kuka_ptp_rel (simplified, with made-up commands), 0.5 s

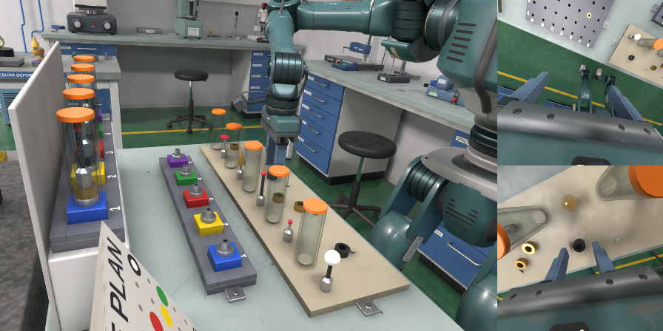R joints 84 62 -106 121 -104 74 -103, 367 -254 895, 0 0 -100, -29 -96 0, 44. L joints -25 130 41 116 126 -82 47, 370 251 1159, 0 0 -100, 0 -100 0, 110. Torso joints 439. Base. Camera 794 304 1213, -49 -76 -42, -86 51 8

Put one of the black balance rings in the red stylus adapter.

R: PTP_REL {A1 -0.61, A2 -1.22, A3 -2.35, A4 -1.48, A5 -1.45, A6 -2.48, A7 0.41}
R: GRIP(19.4)
L: PTP_REL {A1 -0.06, A2 -0.06, A3 -0.07, A4 0.11, A5 -0.12, A6 0.13, A7 0.04}
SET_torso({t1 1.0})
